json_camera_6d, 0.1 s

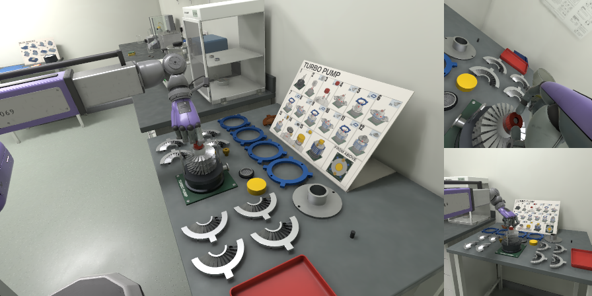R -74 -9 715, 12 84 53, 24 50 -83, 3, tips 16 30 107, 22 63 105, 7 33 70, -8 29 64, -17 31 57. Base. Camera 516, -11 -84 -54
{"arm": {"position": [-0.074, -0.009, 0.715], "rotation": [0.963, -0.226, 0.146, 0.242, 0.497, -0.833], "gripper": 0.003, "thumb": [0.016, 0.030, 0.107], "index": [0.022, 0.063, 0.105], "middle": [0.007, 0.033, 0.070], "ring": [-0.008, 0.029, 0.064], "little": [-0.017, 0.031, 0.057]}, "base": [0.000, 0.000, 0.000]}

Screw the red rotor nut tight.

{"arm": {"position": [-0.071, -0.010, 0.716], "rotation": [0.957, -0.240, 0.161, 0.263, 0.498, -0.826], "gripper": 0.004, "thumb": [0.014, 0.029, 0.106], "index": [0.020, 0.065, 0.105], "middle": [0.007, 0.033, 0.069], "ring": [-0.009, 0.029, 0.064], "little": [-0.017, 0.031, 0.057]}, "base": [0.000, 0.000, 0.000]}
